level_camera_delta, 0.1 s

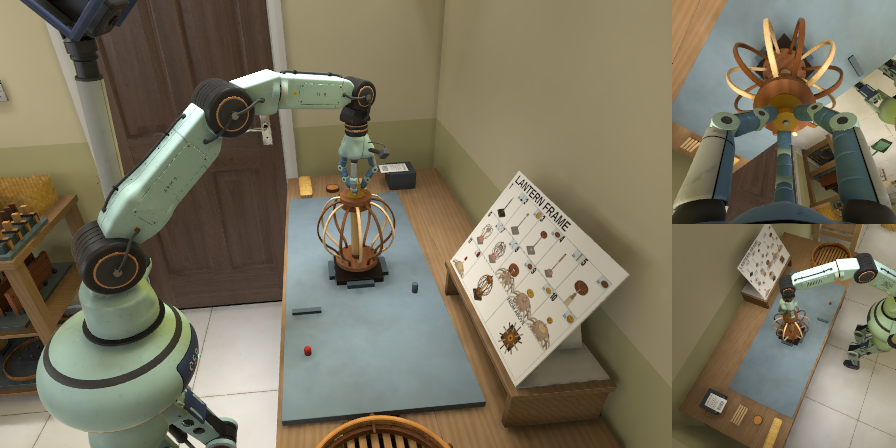R 32 542 1097, -2 100 1, -94 -1 -33, 24, tips 0 -17 146, 18 12 146, -19 11 146. Base. Camera 851, -2 52 86, 100 5 0

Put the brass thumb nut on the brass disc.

R500507500500500500484t500508496i485495493m518492491 B500500500
